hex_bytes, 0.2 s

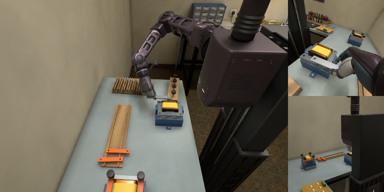R 59 551 629, 45 89 -5, -6 -3 -100, 7, tips 13 26 104, 13 54 105, 6 37 53, -8 36 47, -18 35 43. Base. Camera 662, 0 66 75, 100 -1 0

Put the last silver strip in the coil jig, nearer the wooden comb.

800800800800800800FFF800800800800800800800800800800800800800800800800800800
